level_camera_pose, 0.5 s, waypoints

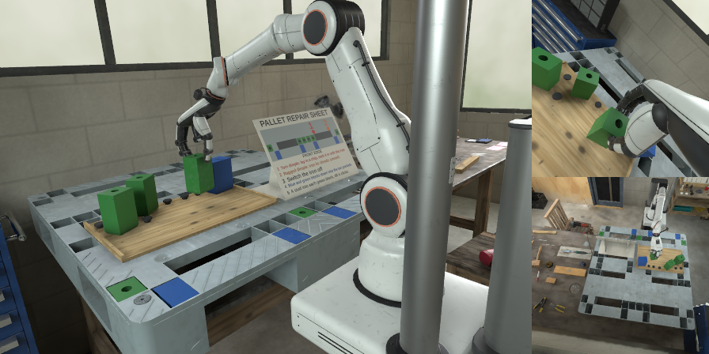R -240 244 1128, 0 100 1, -85 -1 53, 54, tips 22 27 177, 33 102 178, 9 102 178, -14 57 86, -30 57 78. Base. Camera 1396, -2 28 96, 100 6 0
R440561532500600501415499553054t500500500i500500500m500500500r500500500l500500500 B500500500

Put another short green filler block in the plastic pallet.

R459562521500600500402500520039t501523496i500489498m499489497r499502493l499502495
